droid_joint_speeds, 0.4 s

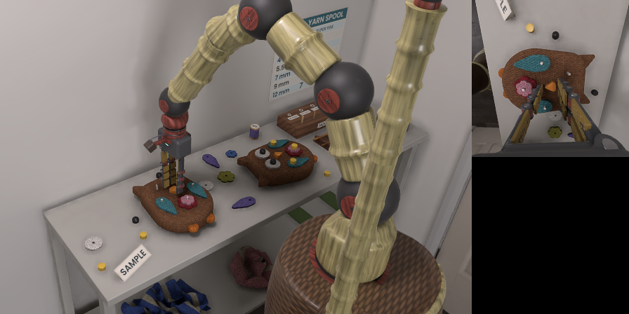R joints 4 27 27 92 0 33 96, 605 -44 94, 0 0 -100, 98 -18 0, 35. Torso joints 249. Base. Camera -203 863 1085, 45 -67 -59, -80 -59 7

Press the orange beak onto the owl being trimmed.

[0.00, 0.04, 0.02, -0.01, 0.00, -0.04, 0.00, 0.73, 0.000, 0.000, 0.000, 0.000]
